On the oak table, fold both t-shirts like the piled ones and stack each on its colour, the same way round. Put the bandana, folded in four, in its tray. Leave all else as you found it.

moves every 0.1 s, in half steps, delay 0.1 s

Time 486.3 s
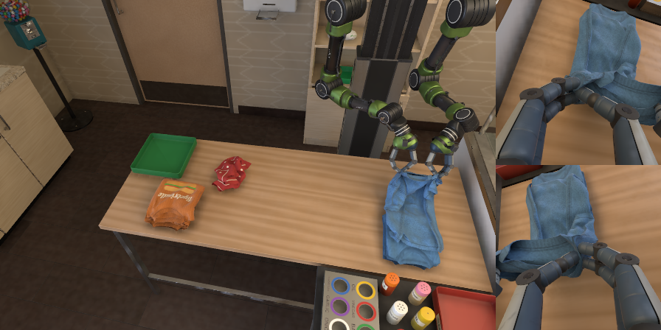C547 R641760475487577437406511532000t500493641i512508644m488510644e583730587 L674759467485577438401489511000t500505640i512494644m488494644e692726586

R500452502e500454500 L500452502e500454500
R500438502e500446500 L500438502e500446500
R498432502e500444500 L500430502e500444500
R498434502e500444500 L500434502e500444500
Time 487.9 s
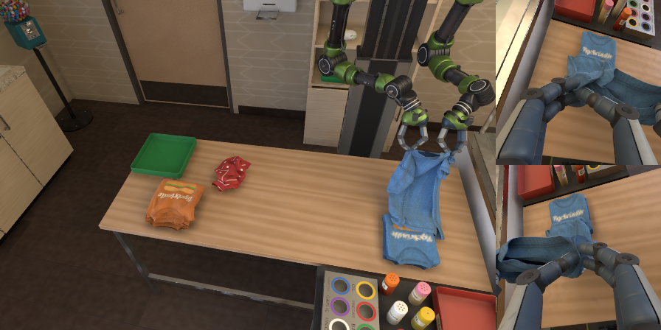C547 R641728475487577437406511532000t500493641i512508644m488510644e583698587 L674728467485577438401490511000t500505640i512494644m488494644e692694586

hold
hold
hold
hold
hold
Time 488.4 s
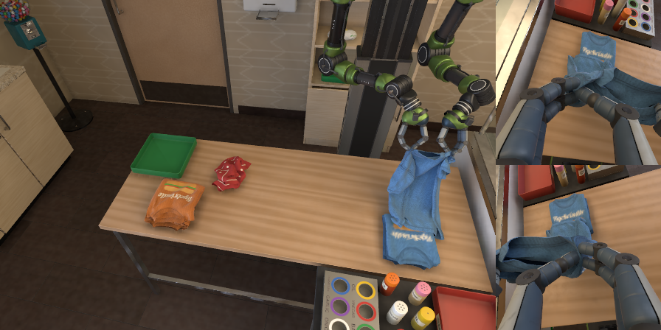C547 R641727475487577437406511532000t500493641i512508644m488510644e583698587 L674727467485577438401489511000t500505640i512494644m488494644e692694586

hold
R491484493496500500500 L491484493496500500500
R482472483492500503500 L484472481492500501500
R474460474490500503500 L478460474490502501500
R471458470488500503500 L473456470488502503500
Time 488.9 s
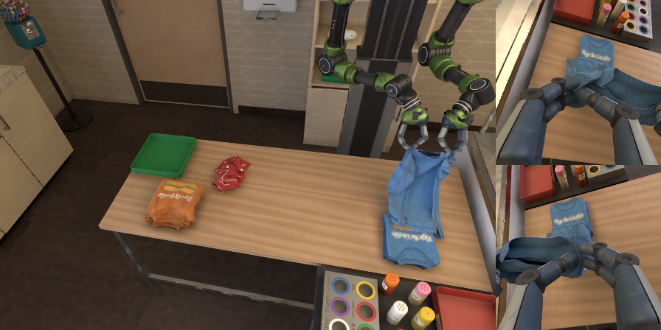C547 R639724473487575435406511532000t500493641i512508644m488510644e584698587 L672724465484575436401490512000t500505640i512494644m488494644e693694585

R469456471488500503500 L473456468488502503500
R469456471488500503500 L471456470488502503500
R467456471490500505500 L471456470488502501500
R467456471490500505500 L471456470488502501500
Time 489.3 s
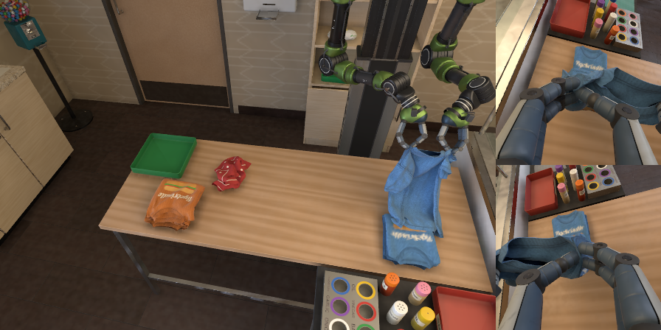C547 R634717468486571431406511531000t500493641i512508644m488510644e584698586 L668717460483571431402489514000t500505640i512494644m488494644e695695581

R465456471490500505500 L469456471488500501500
R465456471488500503500 L469456471490500503500
R465458473490498503500 L467456471490500503500
R463458473490498503500 L467458471490502501500
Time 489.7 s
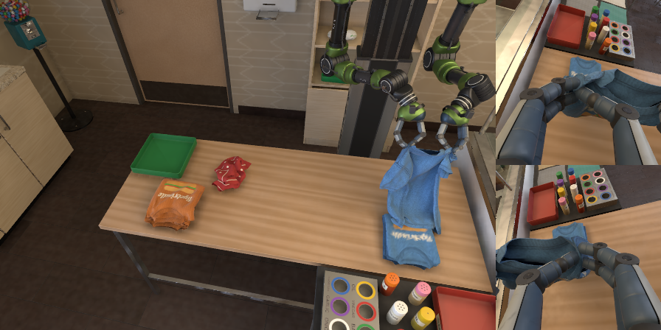C547 R629712463484567427405511530000t500493641i512508644m488510644e585698585 L663711455482567428402489514000t500505640i512494644m488494644e696696577

R463458473490498503500 L467458471490502501500
R461458471490500503500 L467458471490502501500
R461458473492500503500 L465458473490502501500
R460458473492500503500 L465458473490502501500
